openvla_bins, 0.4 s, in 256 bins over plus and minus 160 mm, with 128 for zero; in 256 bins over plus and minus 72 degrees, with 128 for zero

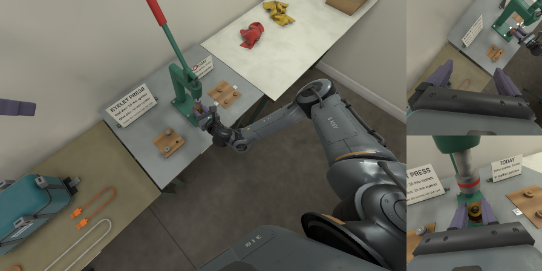R -24 -130 751, -48 -64 60, 86 -48 18, 31. L -416 -70 327, 13 -5 99, 95 28 -12, 94. Base. Camera 749, 0 -36 -93

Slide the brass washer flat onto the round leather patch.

126 123 129 115 134 126 72 128 128 128 128 128 128 255 128 128 128
